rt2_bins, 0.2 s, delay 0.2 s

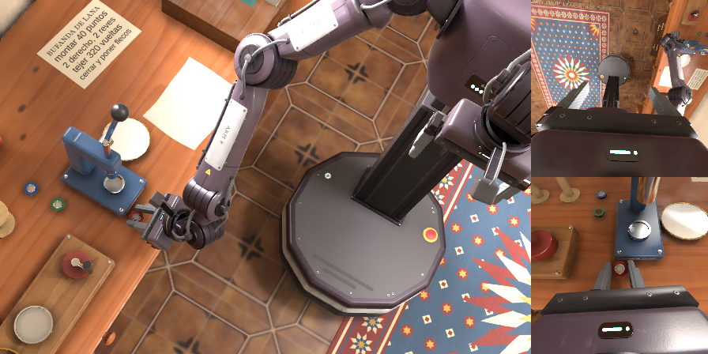R 487 -513 35, 7 -73 -68, -100 -9 0, 29. L 369 -63 693, 0 0 -100, -1 -100 0, 110. Camera 832 -219 1497, -37 -6 -93, -49 86 13

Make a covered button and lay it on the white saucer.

0 114 106 131 128 127 133 254 127 128 128 128 128 128 0
